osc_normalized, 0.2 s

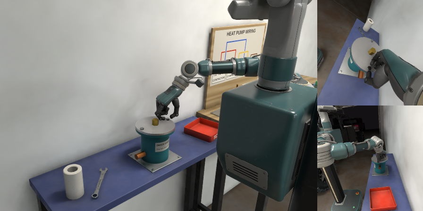R 508 -137 929, -1 -1 -100, 29 96 -1, 11, tips 17 29 107, 18 65 108, 6 44 74, -10 41 65, -22 39 60. Camera -198 606 1407, 66 -65 -38, -69 -72 2

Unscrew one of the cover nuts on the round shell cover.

[-0.003, 0.000, 0.007, 0.011, 0.000, -0.450, 0.78, 0.000, 0.000, 0.000, 0.000, 0.000, 0.000, 0.000, 0.000, 0.000, 0.000, 0.000, 0.000, 0.000, 0.000, 0.000]
